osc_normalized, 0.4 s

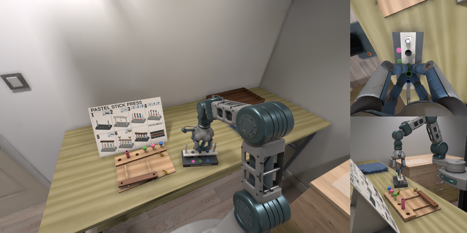R 478 -160 106, 0 -1 -100, 51 -86 1, 12, tips 0 -15 157, 16 0 157, 0 15 157, -15 0 157. Base. Camera 22 136 725, 75 -24 -61, -31 -95 0

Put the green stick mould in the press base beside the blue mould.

[-0.003, 0.000, -0.065, 0.000, 0.000, 0.000, 1.00, 0.000, 0.000, 0.000, 0.000, 0.000, 0.000, 0.000, 0.000, 0.000, 0.000, 0.000, 0.000, 0.000, 0.000, 0.000]
